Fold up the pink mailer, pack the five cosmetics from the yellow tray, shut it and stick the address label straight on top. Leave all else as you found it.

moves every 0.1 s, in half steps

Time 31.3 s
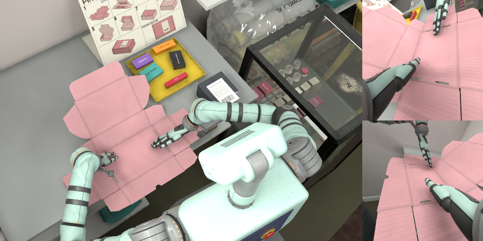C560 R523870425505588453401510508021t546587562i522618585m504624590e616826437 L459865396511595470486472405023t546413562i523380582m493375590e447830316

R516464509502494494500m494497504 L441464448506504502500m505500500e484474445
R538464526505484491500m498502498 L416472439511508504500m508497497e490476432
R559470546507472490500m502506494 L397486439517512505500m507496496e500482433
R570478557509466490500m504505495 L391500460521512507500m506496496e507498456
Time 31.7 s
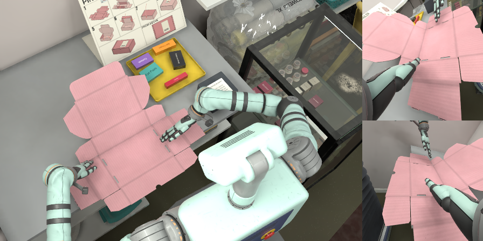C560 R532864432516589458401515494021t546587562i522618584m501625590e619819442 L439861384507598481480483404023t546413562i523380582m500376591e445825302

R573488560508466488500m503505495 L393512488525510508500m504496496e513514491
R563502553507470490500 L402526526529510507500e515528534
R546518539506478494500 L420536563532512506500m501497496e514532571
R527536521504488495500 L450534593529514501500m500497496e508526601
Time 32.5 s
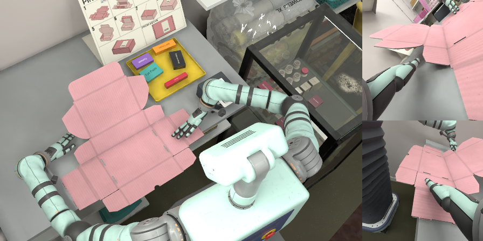C560 R545872443526591467405519476027t546587562i523620583m511636576e623817442 L420872417510598518462520410024t546413562i523380582m503373588e450830332

Rm494494508 L558504589511512499500
Ri499501498m492493510 L564502578508514500500
Ri499501498m491492511 L560496565506516500500
Rm490491512 L554486534500520500500
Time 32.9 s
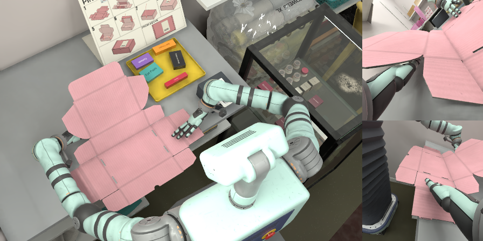C560 R545873443525591467405517476027t546587562i523620582m511636576e623818441 L432872432512597522453525415024t546413562i523380582m503373588e454830345

Ri498501497m489490513 L549478505496526501500
Ri498501497m488489514 L543474484495530503500
Ri498501497m488488515 L540474473496530507500
R502512494i498501496m487487516 L540480464500526515500
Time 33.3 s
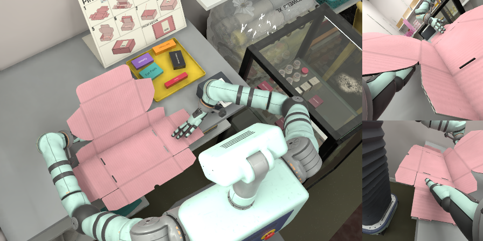C560 R545872443524591467404517476026t546587562i522619583m510634578e623818441 L441866429513598517434521428023t544412562i523380582m503373588e454829345

Rm486486516 L543484461507520523500
Ri500501496m485486516 L547494458516516528500
Ri501500500m484484517 L538502457522514524500t500499500
Ri501501501m484483518 L528510465520512517500
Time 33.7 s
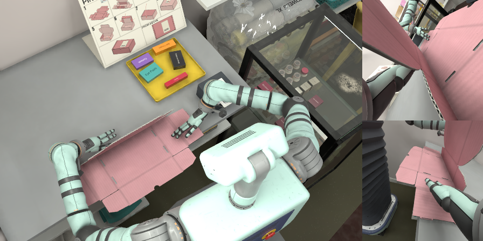C560 R545873443524591467404517476028t546587562i522621580m508635576e623818441 L450866420499596530423518439023t544412562i523380582m503373588e457837331

Ri501501501m485481520 L516512476515508511500t502500500
Ri500499502m485480520 L508506488508504507500
Ri500499501m484479521
Rm484478521 L500500500500502500500t507503500
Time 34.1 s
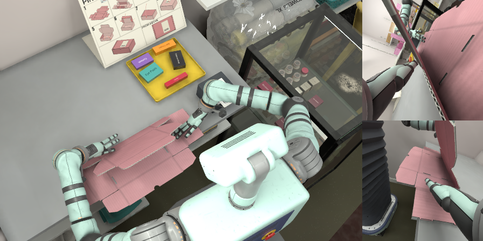C560 R545872443524591467404516475027t546587562i522620581m507634578e623818441 L451867418495594535421518441022t543411562i523380582m503373588e459840326

Rm484477521 Lt508504500
Rm483476522 Lt509504500
Rm483475522
Rm483474522 L501500498t504502500
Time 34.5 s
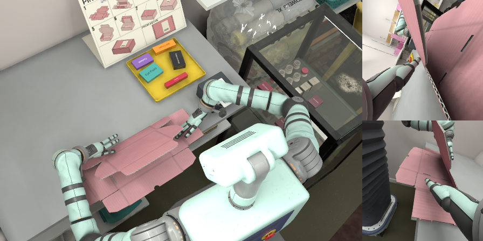C560 R544872443524592467404516475027t546587562i522621581m506633579e623818441 L451867418496594535421518442024t548413562i523380582m503373588e459840326

Rm482473522 L502504492505502504500
Rm482472523 L504512487511506505500t502501500
Rm482471523 L508522481514510509500t504502501
Rm483470523 L510532480514510509500t506503502e534524477
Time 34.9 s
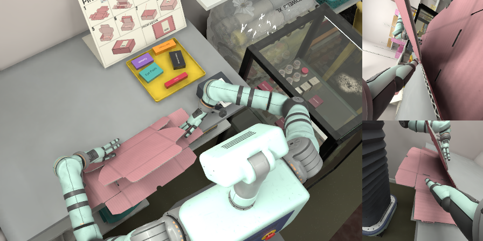C560 R544872443523592467404515475026t546587562i522621581m505633581e623818441 L452870415494590542418520447021t541410561i523380582m503373588e462843322

Rm483469524 L511536485512508508500
Rm484468524 L509540490506506508500t512505503
L508532494t514506503
Rm485467524 L507528498502502507500t517507504
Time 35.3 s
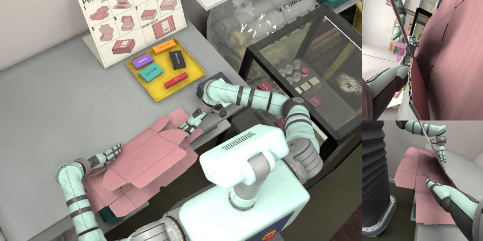C560 R544871442522592468404515475026t546587562i522621581m503632582e623818441 L453874413496588547417523450019t531407558i521379581m503373588e466845320

Rm486467523 L506524500501502509500t524510504
Lt525511505
L504520501
Rm486467523 Lt528513506i502501500
